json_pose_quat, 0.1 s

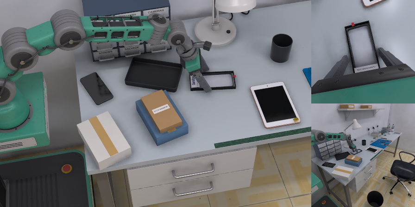R 781 51 21, 42 -7 -91, -16 -99 0, 94. Camera 435 -1204 1474, 7 63 -78, 98 -18 -5
{"arm": {"position": [0.781, 0.051, 0.021], "rotation": [0.019, 0.973, -0.077, 0.215], "gripper": 0.094}}

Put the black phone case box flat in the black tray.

{"arm": {"position": [0.794, 0.048, 0.019], "rotation": [0.013, 0.982, -0.078, 0.170]}}
